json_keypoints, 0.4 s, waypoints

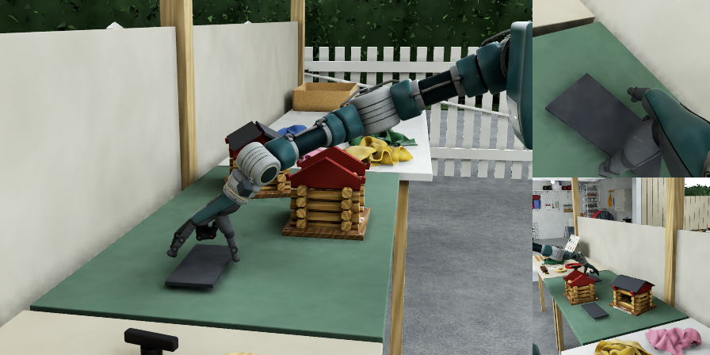R 699 32 35, -1 0 -100, 99 15 -1, 96, tips 16 -8 124, 24 130 111, 4 126 120, -10 40 66, -21 39 60. Base. Camera 299 1320 524, 20 -95 -23, -98 -21 -1
{"arm": {"points": [699.4, 31.8, 155.3, 641.3, 23.7, 35.6, 756.1, 40.7, 35.0], "thumb": [15.9, -7.9, 124.1], "index": [24.2, 129.7, 110.8], "middle": [4.3, 126.2, 120.2], "ring": [-9.9, 40.0, 65.8], "little": [-21.1, 39.0, 59.5]}, "base": [0.0, 0.0, 0.000]}

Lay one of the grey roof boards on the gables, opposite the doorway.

{"arm": {"points": [700.6, 31.6, 135.0, 642.6, 23.6, 15.2, 757.4, 40.4, 14.7], "thumb": [16.0, -7.9, 124.1], "index": [24.4, 134.3, 106.5], "middle": [4.3, 125.8, 120.2], "ring": [-10.0, 39.9, 65.7], "little": [-21.6, 39.1, 58.9]}, "base": [0.1, 0.0, 0.000]}
